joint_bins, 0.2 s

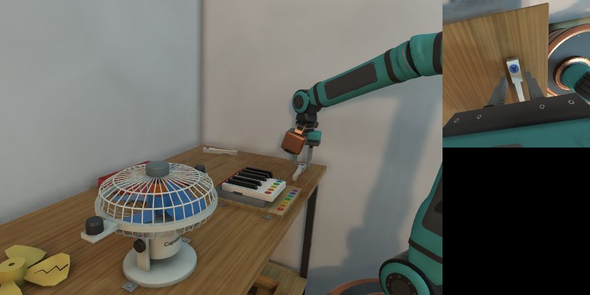R joints 41 -12 125 0 67 -125, 395 -291 33, 0 0 -100, -99 11 0, 38. Camera 344 803 373, 30 -91 -27, -95 -32 2

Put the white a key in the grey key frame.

128 128 129 128 127 128 88
